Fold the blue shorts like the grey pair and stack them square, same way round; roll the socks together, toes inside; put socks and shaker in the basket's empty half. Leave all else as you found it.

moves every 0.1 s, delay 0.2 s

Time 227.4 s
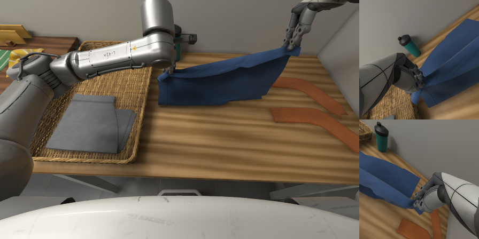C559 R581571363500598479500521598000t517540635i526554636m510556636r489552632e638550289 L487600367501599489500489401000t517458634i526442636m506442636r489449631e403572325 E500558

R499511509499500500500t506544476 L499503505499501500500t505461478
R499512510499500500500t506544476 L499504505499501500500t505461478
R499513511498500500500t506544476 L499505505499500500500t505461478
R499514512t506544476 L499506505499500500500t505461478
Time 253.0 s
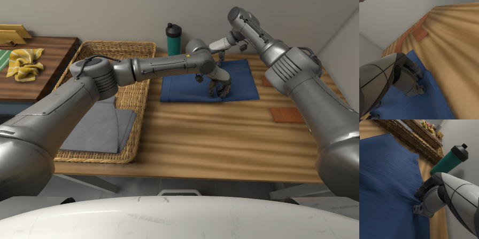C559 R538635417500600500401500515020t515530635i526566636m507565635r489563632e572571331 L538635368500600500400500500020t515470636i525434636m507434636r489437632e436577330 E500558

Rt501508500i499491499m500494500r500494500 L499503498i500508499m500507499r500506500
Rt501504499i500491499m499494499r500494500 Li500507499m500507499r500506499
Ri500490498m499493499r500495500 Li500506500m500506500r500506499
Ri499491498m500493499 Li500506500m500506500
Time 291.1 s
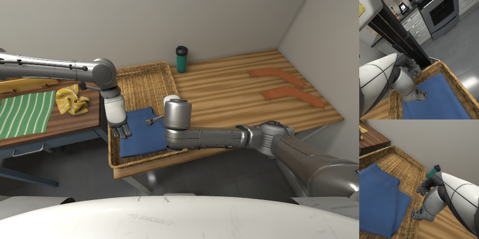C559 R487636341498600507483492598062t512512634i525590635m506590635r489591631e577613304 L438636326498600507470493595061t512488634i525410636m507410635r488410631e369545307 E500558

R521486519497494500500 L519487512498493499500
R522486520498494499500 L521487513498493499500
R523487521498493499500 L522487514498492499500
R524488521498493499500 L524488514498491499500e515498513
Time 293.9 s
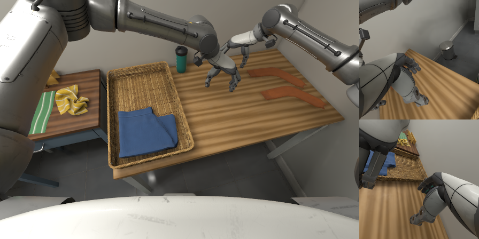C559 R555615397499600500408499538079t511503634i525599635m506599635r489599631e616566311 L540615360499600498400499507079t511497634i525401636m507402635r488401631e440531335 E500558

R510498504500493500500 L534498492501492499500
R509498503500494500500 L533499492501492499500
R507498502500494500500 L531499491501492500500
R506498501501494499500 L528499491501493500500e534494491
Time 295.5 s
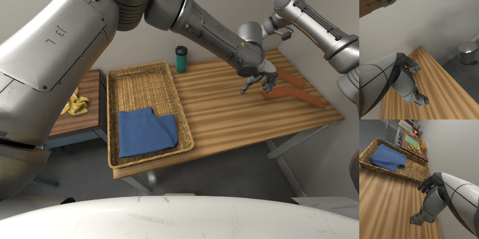C559 R564614402499600500402499518079t511503634i525599635m506599635r489599631e610564315 L570614354499600499402499482079t511497634i525401636m507402635r488401631e469524329 E500558

R497498498
L498498498
hold
hold
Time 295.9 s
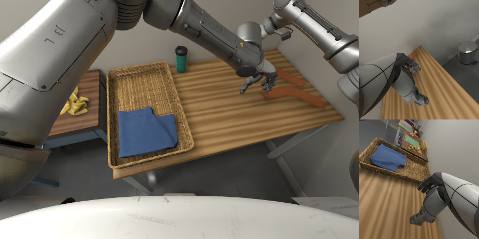C559 R563614401499600500402499518079t511503634i525599635m506599635r489599631e611564315 L569614354499600499402499482079t511497634i525401636m507402635r488401631e468524329 E500558

B500499500
B503495501
B508487502
B513478503
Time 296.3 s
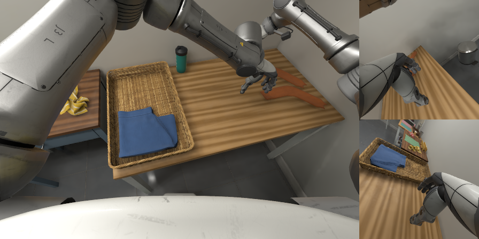C559 R564614401500600500402499518079t511503634i525599635m506599635r489599631e611564316 L569614354499600499402499482079t511497634i525401636m507402635r488401631e469524329 E500558

L502502500500500500500 B517470503
B521463504
L501500499 B525457505
B528451506
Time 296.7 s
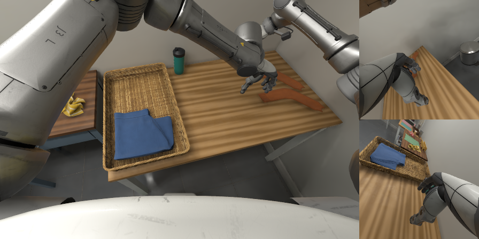C559 R564614402500600500402500518079t511503634i525599635m506599635r489599631e613564317 L570614355500600499402500482079t511497634i525401636m507402635r488401631e471524331 E500558

B531446507
B533443507
B535441507
B536439507
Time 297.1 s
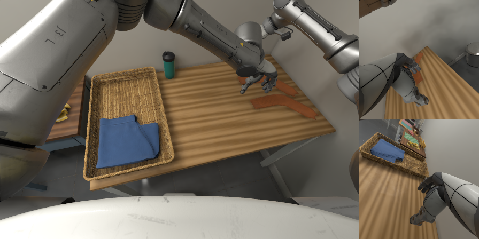C559 R564614402500600500402499518079t511503634i525599635m506599635r489599631e614564318 L570614355500600499402499482079t511497634i525401636m507402635r488401631e472524331 E500558

B536438508
B535440507
B533443507
B531446507
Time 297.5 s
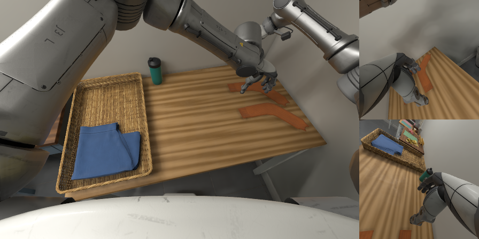C559 R563614401499600500402499518079t511503634i525599635m506599635r489599631e613564317 L569614354499600499402499482079t511497634i525401636m507402635r488401631e471524330 E500558

B528451506
B525456505
B522463504
B518470504
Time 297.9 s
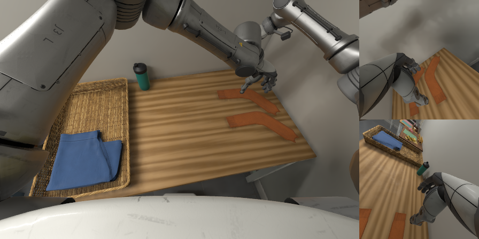C559 R563614401499600500402499518079t511503634i525599635m506599635r489599631e612564316 L569614354499600499402499482079t511497634i525401636m507402635r488401631e469523330 E500558

B513478503
B508486502
B503494500
hold
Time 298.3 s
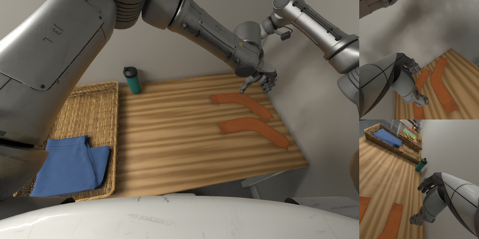C559 R563614401499600500402499518079t511503634i525599635m506599635r489599631e610564315 L568614354499600499402499482079t511497634i525401636m507402635r488401631e467523328 E500558

hold
hold
hold
hold
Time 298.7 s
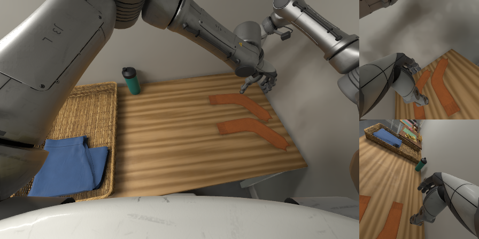C559 R563614401500600500402500518079t511503634i525599635m506599635r489599631e611564316 L569614354500600499402500482079t511497634i525401636m507402635r488401631e468524329 E500558

hold
hold
hold
hold
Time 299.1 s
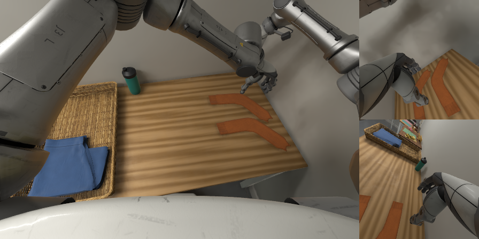C559 R563614401499600500402499518079t511503634i525599635m506599635r489599631e610564315 L569614354499600499402499482079t511497634i525401636m507402635r488401631e468524329 E500558

hold
R499500499 L499501498
R499503499e496505503 L499504498e501510501
R499508498e496511503 L498509498e500515501
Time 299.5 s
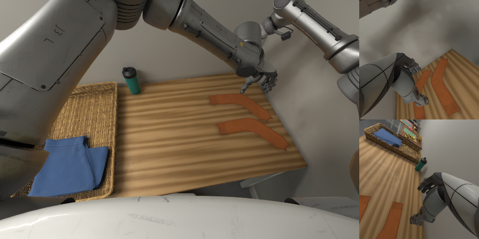C559 R563614401499600500402499518079t511503634i525599635m506599635r489599631e610564315 L569614354500600499402499482079t511497634i525401636m507402635r488401631e468524329 E500558

R499513498e496516503 L498513498e500520501
R498518498e496519503 L498518498e501523501
R498523499e495522503 L499523498e502527501
R499524499e495523503 L499524498e502528501
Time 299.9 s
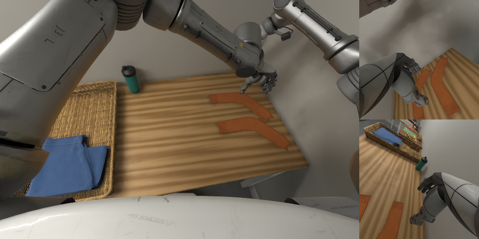C559 R563614401499600500402499518079t511503634i525599635m506599635r489599631e610565315 L569614354500600499402499482079t511497634i525401636m507402635r488401631e468525329 E500558

R499522499e495523503 L498522498e501527501
R499520498e496522503 L498520498e500526501
R498517498e496521503 L498518498e500525500
R499519498e496522503 L499520498e501526500
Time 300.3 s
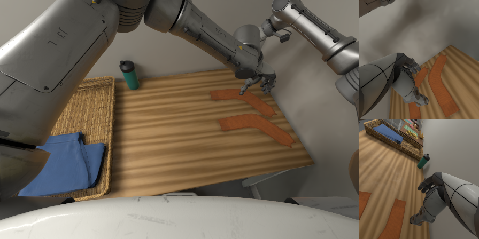C559 R563616401499600500402499518079t511503634i525599635m506599635r489599631e610566315 L569616354499600499402499482079t511497634i525401636m507402635r488401631e468526329 E500558

R499519499e496522503 L499520498e501526500
R499522499e496523503 L499522498e501528501
R499522499e496524503 L498522498e500528501
R499522498e496524503 L498522498e500528501
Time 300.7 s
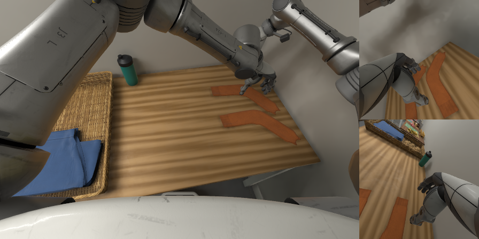C559 R563615401499600500402499518079t511503634i525599635m506599635r489599631e610566315 L569616355499600499402499482079t511497634i525401636m507402635r488401631e468526329 E500558

R499519498e496522503 L499520498e501526501
R499518498e496520503 L499518498e501524500
R499519499e496521503 L499519498e501524500
R499520499e496522503 L498520498e500526500
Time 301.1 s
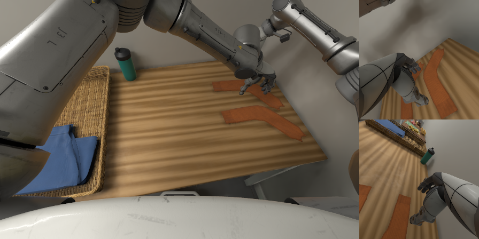C559 R564616401499600500402499518079t511503634i525599635m506599635r489599631e610566315 L569616354500600499402499482079t511497634i525401636m507402635r488401631e468526329 E500558

R498521499e496524503 L498522498e500528501
R499521499e496524503 L498522499e500528501
R499522498e496524502 L499523498e501528501
R499518498e496520502 L499518498e501524500
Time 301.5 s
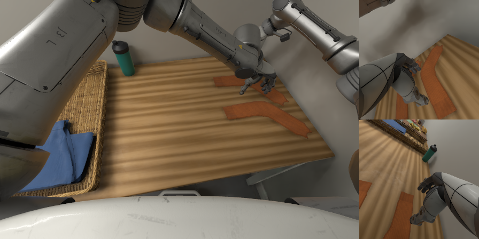C559 R563615402499600500402499518079t511503634i525599635m506599635r489599631e610566316 L569615354499600499402499482079t511497634i525401636m507402635r488401631e468526329 E500558

R499517498e496519503 L499517498e501523500
R499518499e496520503 L499517498e501523500
R499518499e496521503 L499518498e500524500
R499514499e497519503 L498515499e500522500
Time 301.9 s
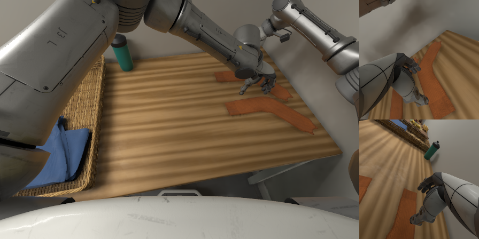C559 R563616401499600500402499518079t511503634i525599635m506599635r489599631e610566316 L569616355499600499402499482079t511497634i525401636m507402635r488401631e468526329 E500558

R499509499e497514503 L498510499e499518500
R499504498 L499505498
R499500498
hold
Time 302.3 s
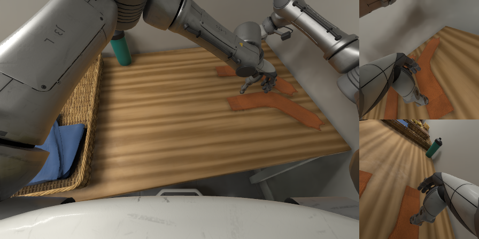C559 R563613402499600500402499518079t511503634i525599635m506599635r489599631e610563316 L569613355500600499402499482079t511497634i525401636m507402635r488401631e468524329 E500558

hold
hold
R499501499
R499506500 L498505498
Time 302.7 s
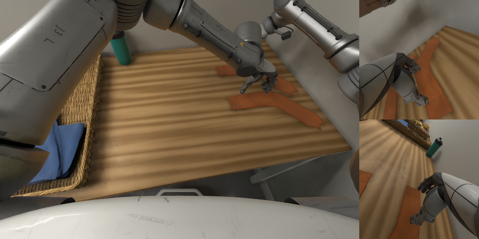C559 R563614402499600500402499518079t511503634i525599635m506599635r489599631e611564316 L569614355500600499402499482079t511497634i525401636m507402635r488401631e468524329 E500558

R499512500 L498512498
R498517501 L499518498
R498520502 L500520498
R499518502 L499519497501500499500
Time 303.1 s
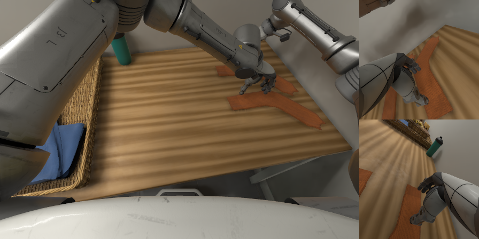C559 R564618402499600500402499518079t511503634i525599635m506599635r489599631e609566316 L569617355499600499402499482079t511497634i525401636m507402635r488401631e469527330 E500558

R500515501500500499500 L498516497e505509499
R499508500 L499508498e505506499
R499502499 Le502506500
hold
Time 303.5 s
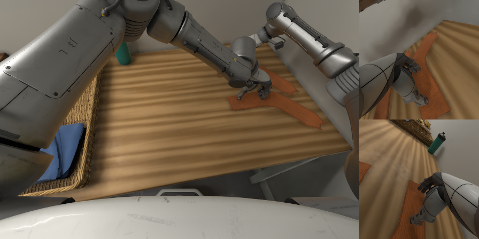C559 R563625403500600500402500518079t511503634i525599635m506599635r489599631e607569317 L569625354500600500402500482079t511497634i525401636m507402635r488401631e471530329 E500558

hold
hold
R499501499 L498501498
R499502499 L498503498
R499502498 L499503498
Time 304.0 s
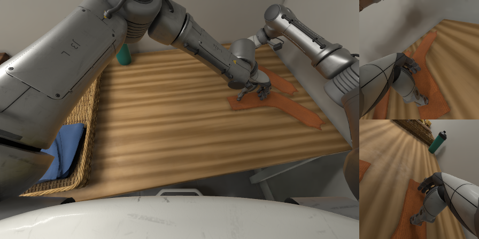C559 R563625403500600500402500518079t511503634i525599635m506599635r489599631e607569317 L570625354500600500402500482079t511497634i525401636m507402635r488401631e470531330 E500558

R499501498 L499502498
hold
R499500499 L498501498
hold
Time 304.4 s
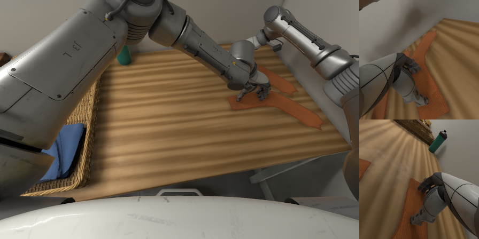C559 R563627403500600500402500518079t511503634i525599635m506599635r489599631e606570317 L570627354500600500402500482079t511497634i525401636m507402635r488401631e470532330 E500558

L499500498
R499499499
L499500497
R499500498 L498501498
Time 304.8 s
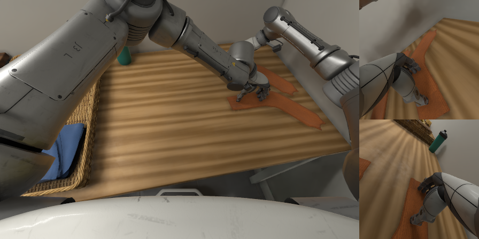C559 R563627403500600500402500518079t511503634i525599635m506599635r489599631e606570317 L570627354500600500402500482079t511497634i525401636m507402635r488401631e471532330 E500558

L498502498
R499499499 L498502498
hold
hold
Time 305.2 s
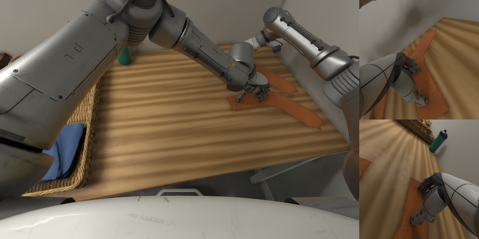C559 R563628403500600500402500518079t511503634i525599635m506599635r489599631e606570317 L570628354500600500402500482079t511497634i525401636m507402635r488401631e470533330 E500558

L499499498
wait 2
R498499499 L498499498
R494500500 L494500499
R489500501 L489501500
R485499501 L484502501
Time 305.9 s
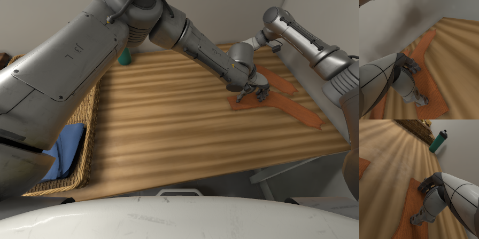C559 R562628403500600500402500518079t511503634i525599635m506599635r489599631e606570317 L569628354500600500402500482079t511497634i525401636m507401635r488401631e470533330 E500558

R484499502 L482502502
R482500503 L480502502
R480501503 L478502503t500499500r500501500
R479501503 L477502503t500494500i500504500m500502500r500504500
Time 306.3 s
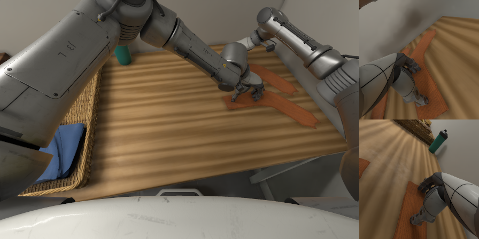C559 R556628405500600500402500518079t511503634i525599635m506599635r489599631e602571319 L563628356501600500402501482080t511497634i525401636m507401635r488401631e464533332 E500558

R478500504 L476502503t500488500i500507500m500504500r500505500
R477500504 L475502503t500487500i499508500m500506500r500505500
R477500504 L475502503t500493500i500506500m500506500r500506500
R476500504 L475502504t499498500i500506500m500506500r500508500
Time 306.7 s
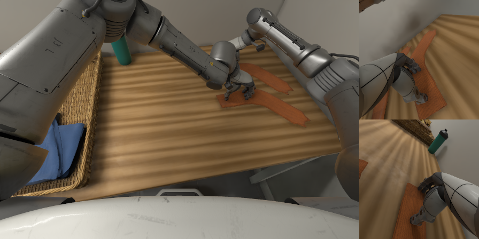C559 R547628407500600500402500518079t511503634i525598635m506598635r489599631e597572322 L554628358501600500402501482064t513485634i525406635m507404635r488406631e455532334 E500558

R476500504 L475502504i500505500m500506500r500508500
R477500504 L475502503t499501500m500505500r500506500
R477500504m500501501 L475502503i500503500m500504500r500505500
R478500503 L476502503i500503500m500503500r500504500
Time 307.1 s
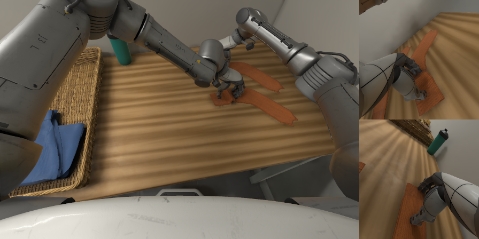C559 R538628409500600500402500518079t511503634i525598635m506598635r489599631e590572325 L544628360500600500402500482054t513482634i525411635m507411635r488415631e447532335 E500558

R480500503i500500501 L478502503
R482501503m500502501 L480502503m500502500r500502500
R482501502 L481502503i500502500r500502500
R485500502i500501500m500502500 L483502502m500502500
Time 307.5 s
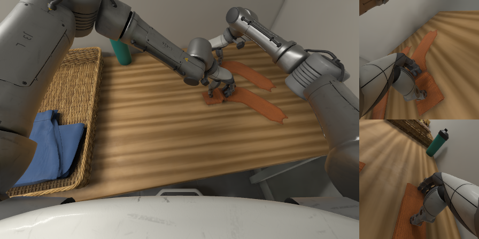C559 R530628411500600500402500518079t511503634i525598636m507598636r489599631e584572328 L536628362501600500402501482052t513482634i525413635m507414635r489418631e440530336 E500558

R487501501m500502500 L486502501t500501500
R492501500t500501500i500503500m500501500r500499500 L491502500i500502500r500501500
Rt500507500i500499500m500498500r500496500
Rt500513500i500495500m500496500 Lm500501500r500501500
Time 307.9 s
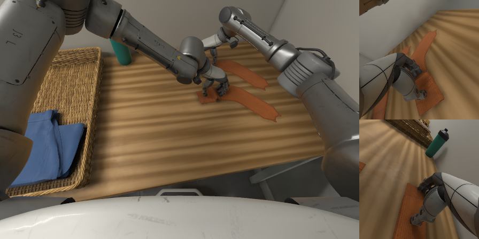C559 R525628412500600500402500518079t511503634i525599636m506598635r489599631e580572329 L531628363501600500402501482051t513481634i525414635m507415635r489420631e436529335 E500558

Rt500516500i500492500m500494500
Rt500510500m500494500r500496500
Rt500506500i500494500m500494500r500493500 Lt500501500
Rt499502500m500495500r500492500
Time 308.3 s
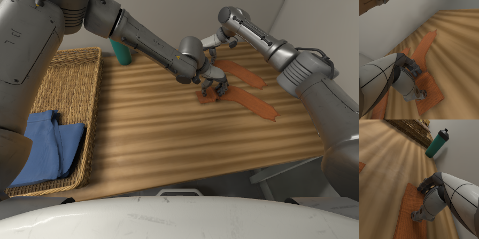C559 R524628412500600500402500518061t513517634i525594636m506593635r489594631e580572329 L531628363501600500402501482050t513481634i525414635m507415635r489421631e436529335 E500558

Rt499500500m500496500r500493500
Ri500496500m500496500r500495500 Li500502500
hold
Rr500498500
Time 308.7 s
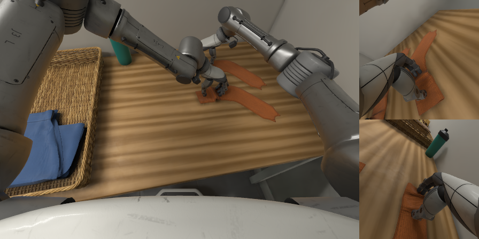C559 R524628412500600500402500518056t513517634i525591636m506588635r489585631e580572329 L531628363501600500402501482050t513481634i525415635m507415635r489421631e436529335 E500558

Rm500498500r500498500
Rr500498500
hold
Rr500498500
hold
R501501499m500499500
Ri500498500
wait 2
Ri500497500
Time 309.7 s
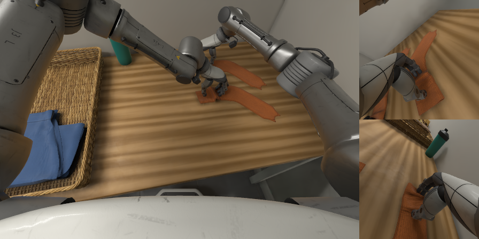C559 R524628412500600500402500518053t513517634i525588636m506584635r489580631e580572329 L531628363501600500402501482050t513481634i525415635m507416635r489421631e436529335 E500558

hold
Rm500499500
Rr500499500
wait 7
L495501499t499503500i500499500m500498500r500497501
L489502500t498512501i500490501m500490501r500487501
L483502502t497520500i500482500m500481500r500481501
L480502503t497520499i500482499m500481500r500480500
Rm500499500 L478502503t498516498i499486498m499485499r500484499
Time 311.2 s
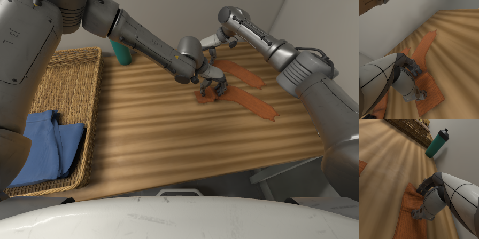C559 R524628412500600500402500518053t513517634i525588636m506584635r489580631e580572329 L528628363501600500402501482062t512487634i525409636m507410635r489413632e433528335 E500558

L476501503t498511499i499491499m499490500
L475501503t499507499i500497500
Rt500501500 L474501503i500502501
L472501503t500496501i500505501m500501500r500501500
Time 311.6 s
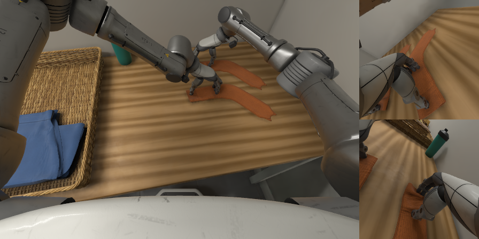C559 R524628412500600500402500518053t513517634i525588636m506584635r489580631e580572329 L519629365501600500402501482101t509508633i524390635m506390635r488394632e427526334 E500558

L471501504t500480503i500512502m500507501r500504500
Rr500499500 L470501504t501466502i499518502m500512501
L470501503t501466500i499518502m500512501
Ri500498500 L468502504t500479498i500511500m500508500r500503500
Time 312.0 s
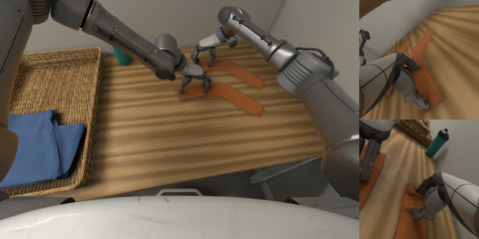C559 R524628412500600500402500518052t513517634i525588636m506584635r489580631e580572329 L508628368501600500402501482087t510499635i525398636m506392635r489396632e421522333 E500558

L468503505t500489497i500515497m500514499r500506500
L467502505t499497497i500512497m500514499r500509500
L467501505t499500499i500511498m500514499r500511500
L468501505t499502500m500508500r500511500
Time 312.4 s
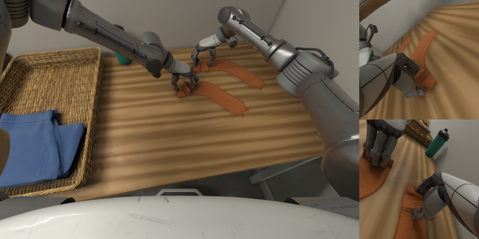C559 R524628412500600500402500518052t513518634i525588636m506583635r489579631e580572329 L495628370501600500402501482042t515471634i524417636m507408635r489401631e408526330 E500558

Rm500499500 L468500505t499504501i501502500r500511500
L469500505t499504501m500503501r500511500
L469501505m500502500r500511500
L469501506r500509500
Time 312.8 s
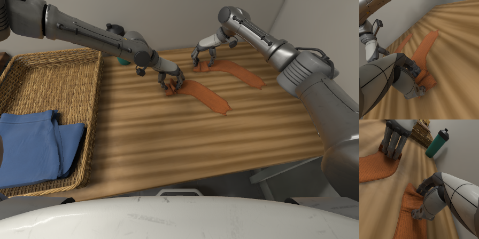C559 R524628412500600500402500518051t513518634i525587636m506583635r489579631e580572329 L481628373501600500402501482035t515472633i525423635m507418635r489415632e395531325 E500558

Ri500498500 L470501506r500506500
L472501505t499503500m500501500
L473501505
L473501505i500500501r500501500
